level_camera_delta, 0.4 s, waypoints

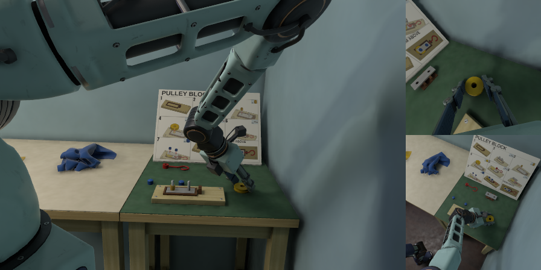R 131 338 741, 48 73 49, 71 0 -70, 48. Base. Camera 364, 1 25 97, 100 -4 0

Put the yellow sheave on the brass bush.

R486450496500500500492 B500500500
